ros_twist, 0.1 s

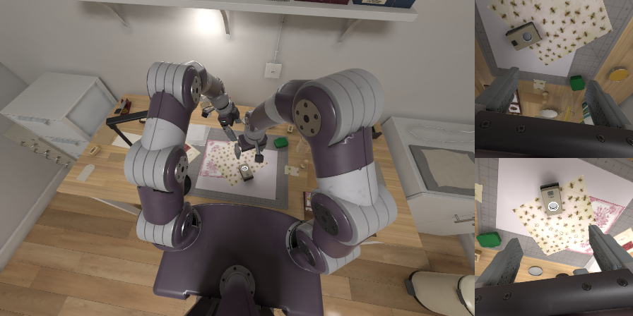R 386 6 260, 12 6 -99, -47 88 0, 94. L 502 78 248, -2 -35 -94, 100 -6 1, 94. Base. Camera 9 9 859, 49 6 -87, 13 -99 0

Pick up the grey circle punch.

right_twist: {linear: {x: 0.000, y: 0.000, z: -0.040}, angular: {x: 0.00, y: 0.00, z: 0.00}}
right_gripper: {position: 0.094}
left_twist: {linear: {x: 0.001, y: 0.002, z: -0.041}, angular: {x: 0.00, y: 0.00, z: 0.00}}
left_gripper: {position: 0.094}
cmd_vel: {linear: {x: 0.000, y: 0.000}, angular: {z: 0.00}}
